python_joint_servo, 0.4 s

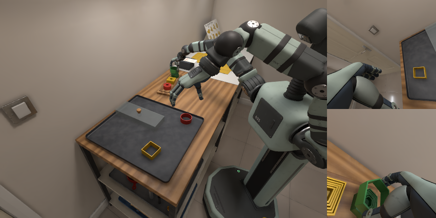R joints 148 43 -48 66 -1 -25 0, 392 -748 955, 1 0 -100, 51 -86 1, 65, tips 14 2 105, 20 79 105, 5 79 105, -9 36 47. L joints 156 -1 55 61 73 -42 -30, 519 40 1224, 0 0 -100, -100 0 0, 81, tips 13 10 103, 18 -89 104, 3 -89 105, -11 -90 102. Torso joints 651. Base. Camera 662 479 1547, -11 -77 -63, -99 15 0
right.servo_j([2.589, 0.754, -0.833, 1.152, -0.019, -0.433, -0.009])
right.gripper.move(0.065)
right.move_thumb(0.014, 0.002, 0.105)
right.move_index(0.020, 0.079, 0.105)
right.move_middle(0.005, 0.079, 0.105)
right.move_ring(-0.009, 0.036, 0.047)
left.servo_j([2.719, -0.024, 0.956, 1.072, 1.267, -0.732, -0.520])
left.gripper.move(0.081)
left.move_thumb(0.013, 0.010, 0.103)
left.move_index(0.018, -0.089, 0.104)
left.move_middle(0.003, -0.089, 0.105)
left.move_ring(-0.011, -0.090, 0.102)
torso.move(0.651)
base.move(0.000, 0.000, 0.000)

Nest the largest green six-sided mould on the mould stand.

right.servo_j([2.569, 0.793, -0.836, 1.133, -0.037, -0.413, -0.028])
right.gripper.move(0.050)
right.move_thumb(0.013, 0.014, 0.105)
right.move_index(0.019, 0.073, 0.106)
right.move_middle(0.005, 0.073, 0.105)
left.servo_j([2.719, -0.023, 0.956, 1.073, 1.267, -0.732, -0.520])
